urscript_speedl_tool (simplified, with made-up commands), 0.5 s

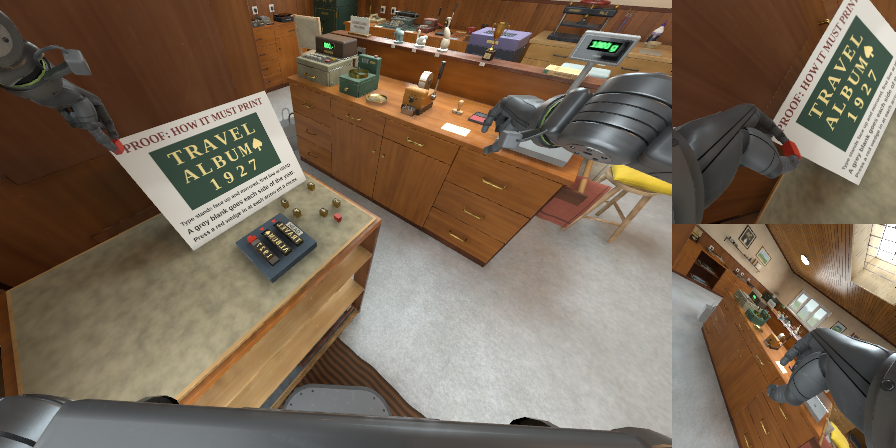R 289 220 401, 2 88 47, 4 -47 88, 19, tips 12 18 104, 13 61 105, 6 37 63, -9 34 55, -18 33 50. L -429 226 399, 4 99 -9, 38 -10 -92, 9, tips 13 -24 104, 13 -53 105, 6 -38 52, -8 -34 48, -18 -34 43. Base. Camera 536, 0 76 65, 100 0 0

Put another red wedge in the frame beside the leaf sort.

right: speedl(in_tool([0.000, 0.000, 0.000, 0.00, 0.00, 0.00]), a=5)
right: rq_move(195)
right: set_thumb([0.000, 0.000, 0.000])
right: set_index([0.000, 0.000, 0.000])
right: set_middle([0.000, 0.000, 0.000])
right: set_ring([0.000, 0.000, 0.000])
right: set_little([0.000, 0.000, 0.000])
left: speedl(in_tool([0.183, 0.057, 0.103, 0.05, 0.00, 0.71]), a=5)
left: rq_move(255)
left: set_thumb([0.000, 0.000, 0.000])
left: set_index([0.000, 0.000, 0.000])
left: set_middle([0.000, 0.000, 0.000])
left: set_ring([0.000, 0.000, 0.000])
left: set_little([0.000, 0.000, 0.000])
set_base([0.000, 0.000, 0.000])
